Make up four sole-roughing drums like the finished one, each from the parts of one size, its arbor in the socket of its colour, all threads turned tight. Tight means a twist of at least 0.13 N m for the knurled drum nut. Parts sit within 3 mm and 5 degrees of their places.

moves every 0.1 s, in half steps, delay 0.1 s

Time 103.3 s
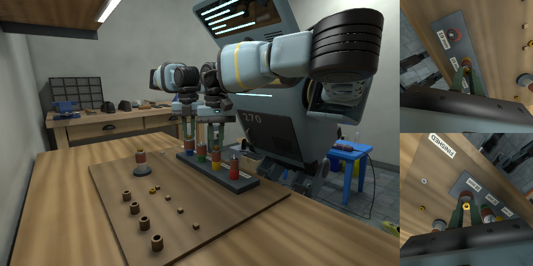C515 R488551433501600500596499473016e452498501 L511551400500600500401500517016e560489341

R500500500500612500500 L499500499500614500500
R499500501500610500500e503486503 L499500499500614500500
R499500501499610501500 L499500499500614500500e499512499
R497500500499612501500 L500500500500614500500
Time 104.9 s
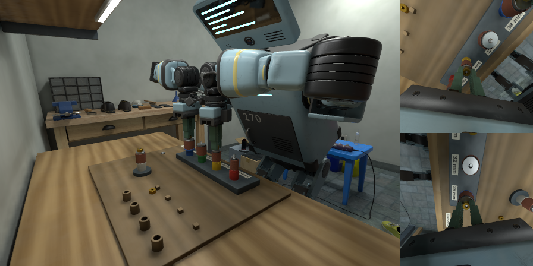C515 R488551433500600499441500419016e453490502 L511551400501600500554500584016e559498339

R499500501500592500500 L500500500499592501500
R499500501500610503500e506480497 L500500500500612500500
R499502501500610503500 L500500500500612500500e500512497
R499502501500612500500e507478499 L500500500500612500500
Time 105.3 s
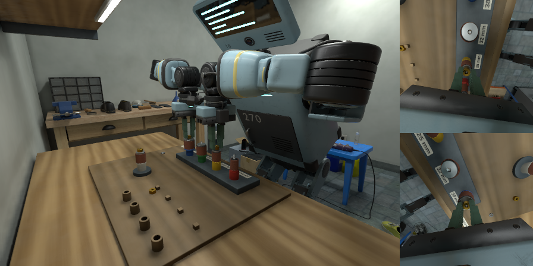C515 R488551433500600499402499480016e454487501 L512552400500600500597500526016e559500339

R497502503500612500500 L499500501500612500500
R499502501499610501500 L499500501500614500500
R499502501500612503500e507480496 L500502500500616500500e499510501
R499502501501612501500 L500502500500614500500
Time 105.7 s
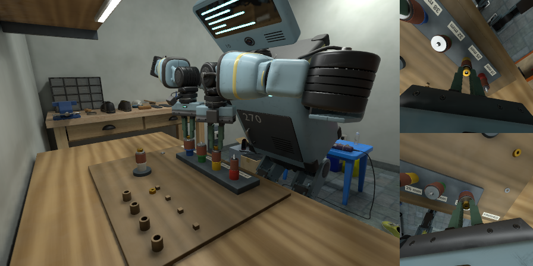C515 R488551433499600499418500558016e455483501 L511552400500600500584500445016e559502339

R497500503500610500500 L500500500500612500500
R497500503500610500500e510478499 L500500500500612500500e500510500
R497502503501610501500 L500500500500612500500
R499500501501610501500 L500500500500612500500
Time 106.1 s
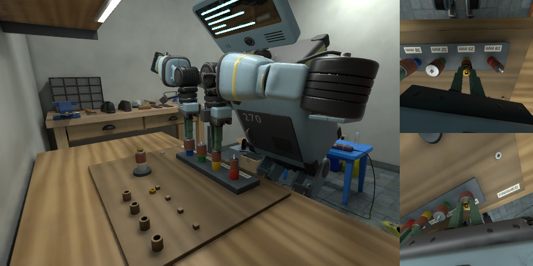C515 R488551433500600500486500599016e457479501 L511552400500600500517500401016e558504339

R499500501501612501500e511474497 L500500500500614500500e500506503
R499500501500612500500 L500500500500614500500
R499500501499604501511 L500500500500606500511
R499500501500566503500 L500500500500566500500
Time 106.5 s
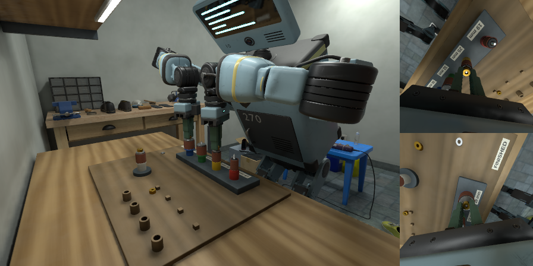C515 R488551433500600500561499579023e459475501 L511552400500600500440500420022e558506339

L500500500500526500500
hold
R500500500500492500500 L500500500500492500500
R500500500501454499500 L500500500500452500500e503492497
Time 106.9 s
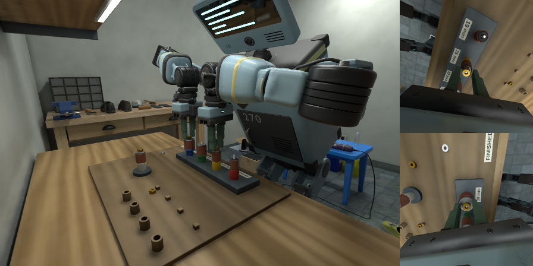C515 R488551433500600501568500573027e459474500 L511552400500600500432500426027e558507339

R500500500501414499500e493514501 L500500500500412500500
R500500500500394500500 L500500500500392500500
R499500499500390500500 L499500501500388500500
R500502500501390499500 L500502500500386500500
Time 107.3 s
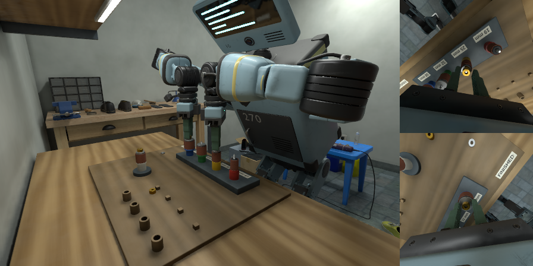C515 R488551433499600501514500599027e458477501 L511552400500600500488500401027e558505339

R501500499501388499500e493518501 L500500500500386500500e503488503
R501500499500388500500 L500500500500388500500
R500500500500388500500 L500500500500388500500
R500500500500390500500e493520501 L500500500500386500500e500486500
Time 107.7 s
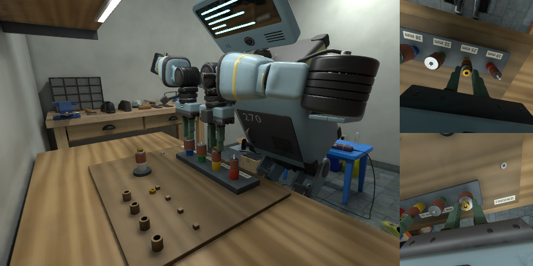C515 R488551433499600500429499571027e455483501 L511552400500600500573500432027e558503339

R500502500500390500500 L500500500500388500500
R501500499500390500500e496514501 L500500500500388500500
R500500500501390499500 L500500500500386500500
R500500500501390501500 L500500500500388500500e501484501
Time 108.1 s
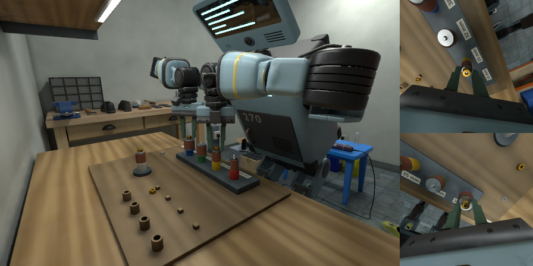C515 R488551433500600500400500497027e454487501 L511552400500600500600500508027e559501339

R500500500500388500500 L500500500500388500500
R501500499500390500500 L500498500500388500500
R500500500501390499500e496516501 L500500500500386500500e501486499
R500500500501390499500 L500500500500386500500
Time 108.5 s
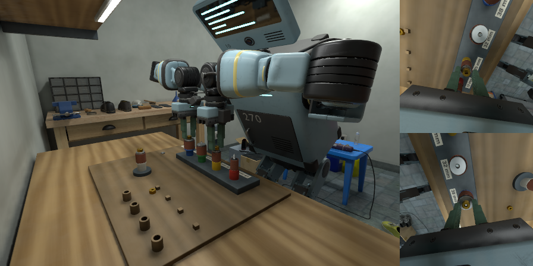C515 R488551433500600499434499425027e453490501 L511552400500600500561500579027e559497339

R500500500500390500500e499510499 L500500500500388500500
R500502500500388500500 L500500500500388500500
R500500500500388500500 L500500500501388501500e506482500
R500500500500388500500 L500500500501386501500
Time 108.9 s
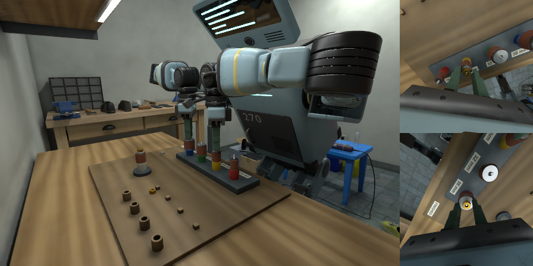C515 R488551433501600499510499400027e452494502 L511552400500600500483500599027e560494340

R500500500501390501500 L500500500500386500500
R500500500501390501500e499510496 L500500500501388499500
R500500500501388499500 L500500500500386500500
R501500499501388499500 L500500500500386500500e503482503
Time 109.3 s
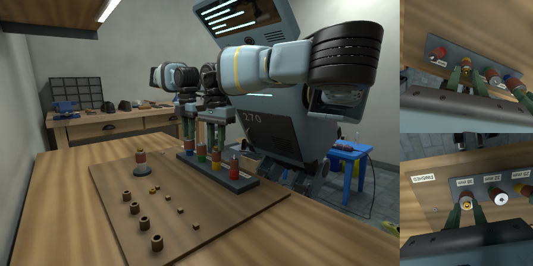C515 R488551433501600500579499439027e452497501 L511552400500600500415500553027e560492340

R501502501500388500500 L500500503500386500500
R500500500500390500500e499508499 L500500500500388500500e504478504
R500500500500396500500 L500500500500394500500
R500498500500434500500 L500500500500434500500
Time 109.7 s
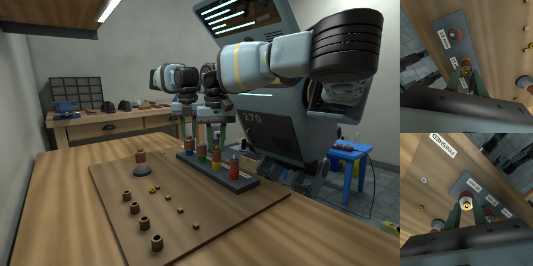C515 R488551433501600500599499514027e451499500 L511552400500600500403500475027e560487341

R500500500 L500498500500476500500
hold
R500500500501500501483 L500500500500500500483
hold
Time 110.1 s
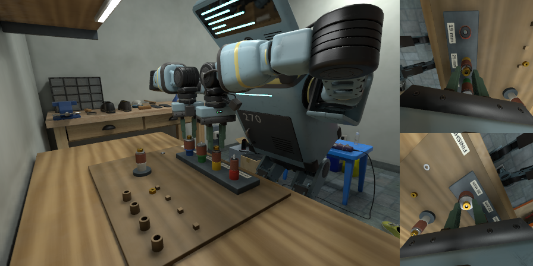C515 R488551433501600500597499525027e451500500 L511552400500600500407500464026e561487341

R500500500500500500500
hold
R500500500500508500500 L500500500500508500500
R500500500500546500500 L500500500500546500500
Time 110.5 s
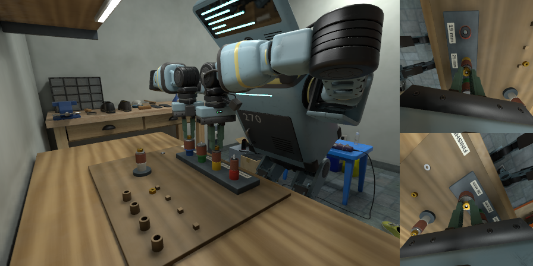C515 R488551433500600501597499523016e452499500 L511552400500600500406500466016e561487341

R500500500500586500500e501488504 L500500500500588500500e497514497
R500500500499606501500 L500500500500608500500
R500500500499610501500e501486504 L500500500500612500500e499516496
R499500499499612499500 L499500499500614500500
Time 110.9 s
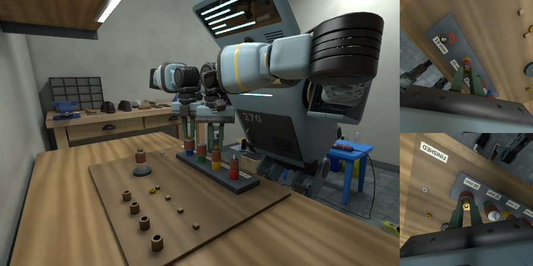C515 R488551433501600500589500454016e452497501 L511552400500600500407500537016e560491340

R499500499499612499500e501484504 L499500499500614500500e500512497
R497500500499612501500 L499500499500612500500
R497500500499610501500 L500500500500612500500
R497500500500610500500e503484503 L500500500500614500500
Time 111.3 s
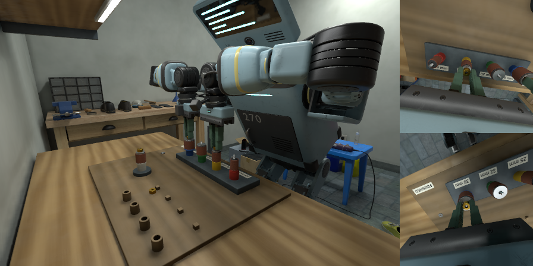C515 R489551433501600499527499404016e452494501 L512552400500600500465500594016e560494340

R497500500500610500500 L500500500500612500500
R497502500499612501490 L500500500500612500500e499510499
R499502501500612503500 L497500500500614500500
R497502503500610503500e504484499 L499500501499614501500
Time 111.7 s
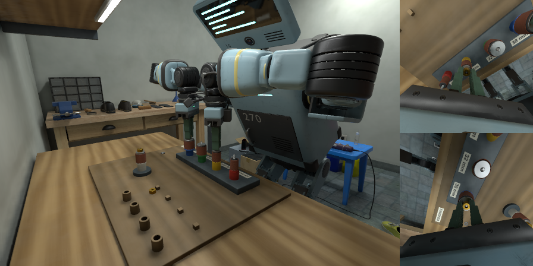C515 R489551433500600499448499415016e453491501 L512552400500600500546499589016e559497339

R496500501500610500500 L499500501499614501500e497510500
R497500503500610500500 L500500500500612500500
R497502503499612501500e506482500 L499500499500612500500
R497502503500612503500 L500500500500612500500e500510497
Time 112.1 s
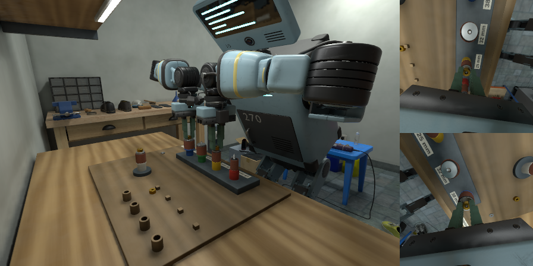C515 R488551433500600499402500480016e454488502 L512552400500600500597500526016e559500339

R497502503501610501500e507478496 L499500501499614501500
R497502503501612501500 L499500501499614501500
R497502503500612503500 L499500501500614500500
R499502501500610503500e507478499 L500504500500612500500
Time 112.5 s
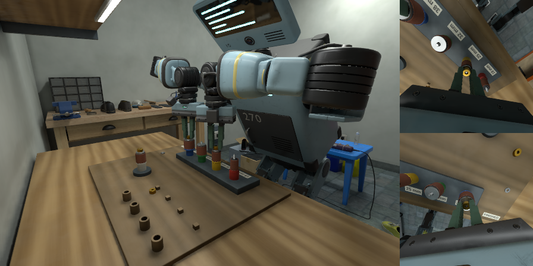C515 R488551433500600500418500557016e455484501 L511552400500600500584500446016e559502339

R497502503501612501500 L500500500500614500500
R497502503501612501500 L500500500500614500500e497506503
R497500503501604501500 L500500500499606499500
R499500501501566501500 L500500500499568499500
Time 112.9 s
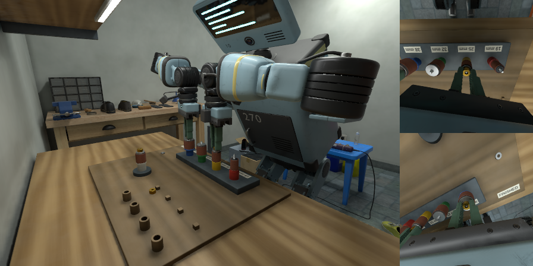C515 R488551433500600500484500599016e456480501 L511552400500600500518500402016e558504339

R499500501501524501500
L500500500500504500500
hold
hold
R499500501500544500500e507486499 L500500500500546500500
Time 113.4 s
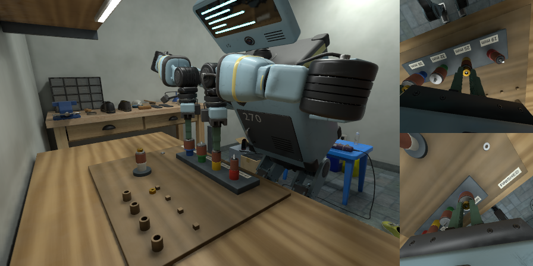C515 R488551433500600501495499600016e457479501 L511552400500600500507500400016e558505339

R499500501499590501500 L500500500500592500500
R499502501500610503500 L500500500500612500500e499504501
R499502501501602501511 L500500500500604500511
R499500501500566500500 L500500500500568500500
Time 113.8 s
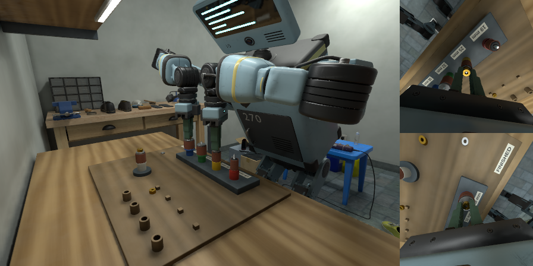C515 R488551433500600501554499584016e459475500 L511552400500600500447500415016e558506339

R499500501500526500500
R500500500 L500500500
R501500499500492500500 L500500500500492500500
R501500499500454500500 L500500500500454500500
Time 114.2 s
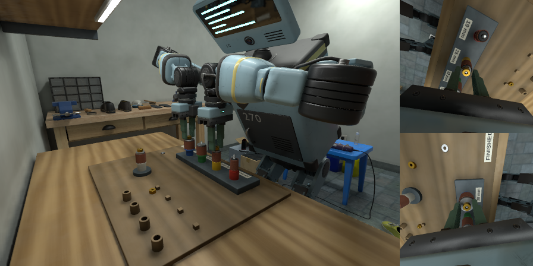C515 R488551433500600501569499572027e459475500 L511552400500600500432500427027e558506339

R500500500500412500500 L500500500500412500500
R500500500500392500500e493518501 L500500500500390500500e501490499
R500500500500390500500 L500500500500388500500
R500500500500390500500 L500500500500388500500
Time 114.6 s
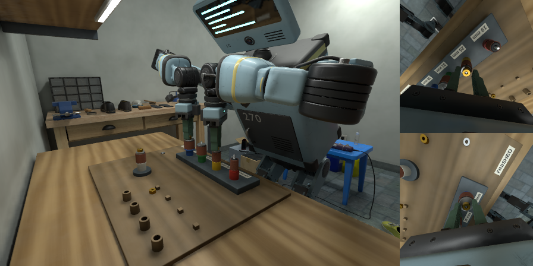C515 R488551433500600501514499599027e457479501 L511552400500600500488500401027e558505339

R500500500503388500500 L500500500500386500500e501486501
R500500500501388501500 L500500500500386500500
R501500499500390500500 L500500500500388500500
R500504500501388499500 L500502500500386500500e500492500
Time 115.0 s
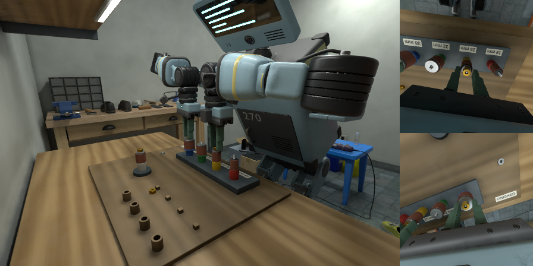C515 R488551433499600500437499578027e455483501 L511552400500600500565500424027e558503339

R500500500501388499500e497516500 L500500500500386500500
R500500500500390500500 L500498500500388500500
R501496499500390500500 L500498500500388500500
R500502500501390499500e496514501 L500502500500386500500e503488503
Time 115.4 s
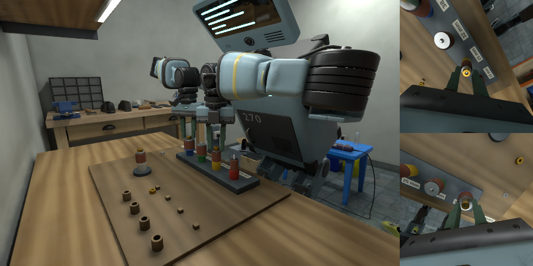C515 R488551433499600499400499507027e454487501 L511552400500600500600500497027e559501339

R500502500500388500500 L500500500500386500500
R500500500500388500500 L500498500500386500500
R501500501500388500500 L500500500500388500500e500488500
R501500499500390500500 L500500500500388500500
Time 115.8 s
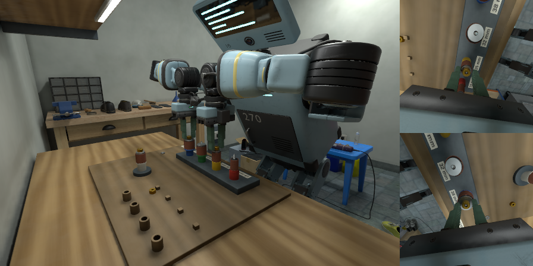C515 R488551433500600499427499432027e453491502 L511552400500600500569500573027e559498339

R500500500501390501500 L500500500500386500500e503480503
R500500500503388500500e499510496 L500502500500386500500
R500500500501390499500 L500500500500388500500
R501498499500390500500 L499498501501388501500
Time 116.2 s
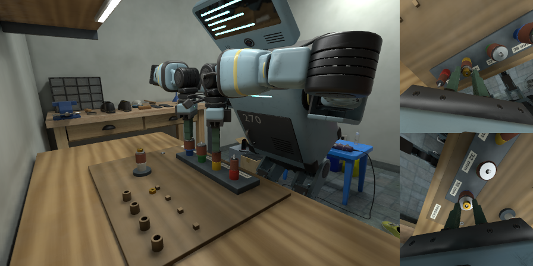C515 R488551433500600500499500400027e452493501 L511552400500600499493501600027e560494340

R501504501501388499500e499514496 L500502500500386500500
R500500500500390500500 L500498500500388500500
R500500500500390500500 L500500500501388501500
R500500500500388500500e499512496 L500500500501386501500e506484500
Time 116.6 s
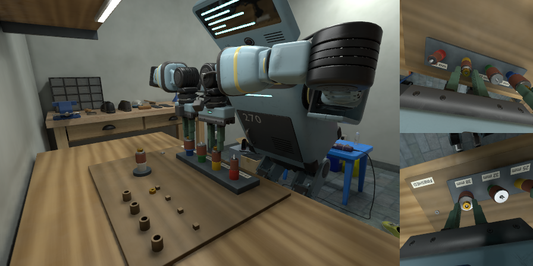C515 R488551433501600499573499431027e452497501 L511552400500600500421500561027e560492340

R500500500500390500500 L500500500500388500500
R500500500501390501500 L500500500500388500500
R500500500501396501500e500508494 L500502500500394500500e503484503
R500500500500434500500 L500500500500432500500
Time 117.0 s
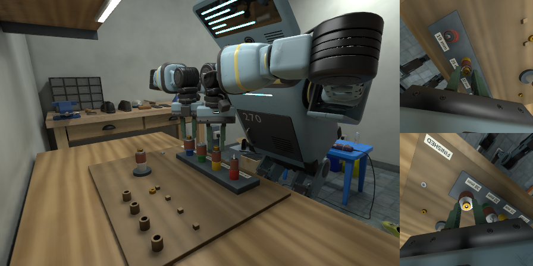C515 R488551433500600500600500506027e451499500 L511552400500600500401500483027e560488341

R500500500500476500500
hold
R500500500500500500483 L500498500500500500483
hold
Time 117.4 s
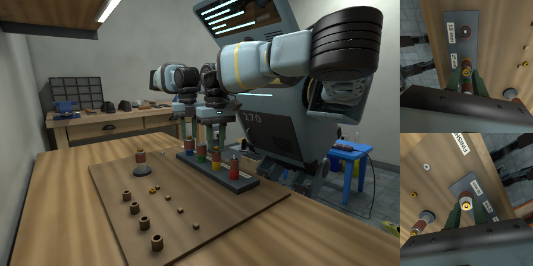C515 R488551433500600500597500525024e451499500 L511552400500600500407500464027e560488341

L500500500
R500500500
R500500500500508500500 L500500500500508500500
R500500500500546500500 L500500500500546500500
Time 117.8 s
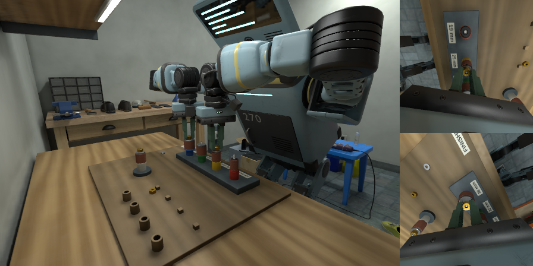C515 R488551433500600500597500525016e451499500 L511552400500600500406500465016e560488341

R500500500500588500500 L500500500500588500500e499510499
R500500500500606500500e501488501 L500500500500608500500
R500500500500610500500 L499500499500612500500
R500500500500610500500e503480503 L499500499500614500500
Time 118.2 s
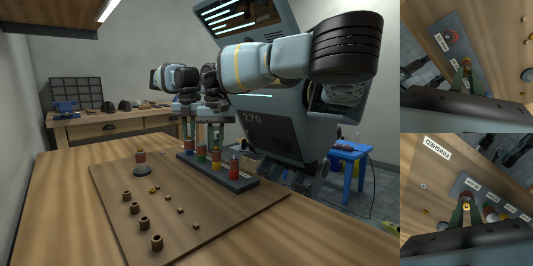C515 R488551433501600500593499463016e452498501 L511552400500600500404500527016e560491340

R500500500500610500500 L500502500500612500500
R497500500500612500500 L500502500500614500500
R497500500500612500500e503484503 L500500500500614500500e497510500
R497500500499612501500 L499500499500614500500
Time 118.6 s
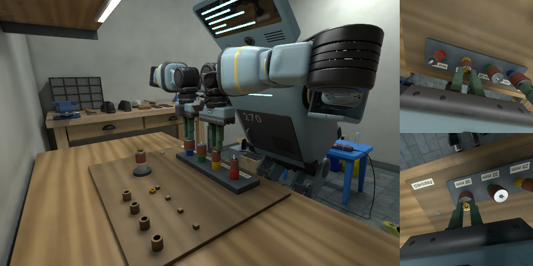C515 R488551433501600500536499407016e452494501 L512552400500600500456500590016e560494340

R499500501499610501500 L499500499500612500500
R497500500499612501500 L499500499500612500500
R497500500500610500500e504482502 L499502501499612501500e496508498
R497500500500610500500 L499502501499614501500
